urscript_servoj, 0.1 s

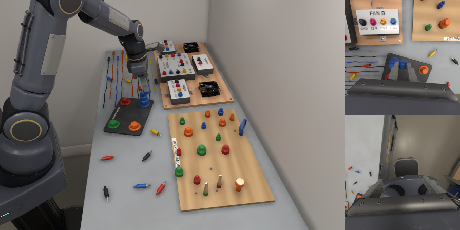R joints -61 23 -9 87 -9 87 55, 303 54 324, 0 0 -100, 0 -100 0, 110. L joints 87 10 -34 102 29 51 -70, -82 595 122, 6 13 -99, 91 -42 0, 20. Torso joints 533. Base. Camera 711 338 671, -70 32 -64, 44 90 -3
servoj([-1.0706, 0.3960, -0.1530, 1.5211, -0.1493, 1.5121, 0.9514]) # right
rq_move(0) # right
servoj([1.5262, 0.1715, -0.5893, 1.7754, 0.5043, 0.8868, -1.2235]) # left
rq_move(208) # left
set_torso([0.533])
set_base([0.000, 0.000, 0.0000])

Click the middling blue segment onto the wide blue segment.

servoj([1.6256, 0.2309, -0.6084, 1.7330, 0.5835, 0.9302, -1.3640]) # left
rq_move(255) # left
set_base([0.000, 0.000, 0.0003])
